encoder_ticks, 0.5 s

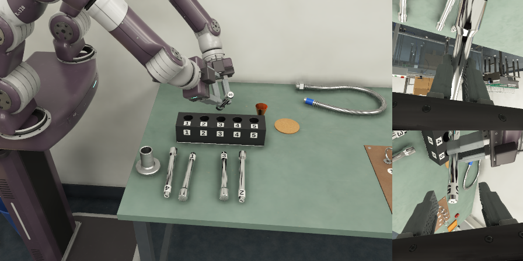R joints 1 14 25 99 80 41 -64, 534 -56 308, 44 63 -64, -14 75 65, 60. L joints -1 33 27 82 71 43 -130, 558 37 208, 27 -65 -71, 95 30 8, 19. Torso joints 771. Base. Camera 577 -874 812, -9 78 -62, 99 10 -2
2063,2212,2329,3173,2962,2511,1321,60,2037,2419,2356,2976,2852,2539,572,19,771,0,0,2048

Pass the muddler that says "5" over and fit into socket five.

2065,2227,2343,3144,3013,2533,1281,60,2065,2413,2373,2972,2904,2577,527,0,771,0,0,2048
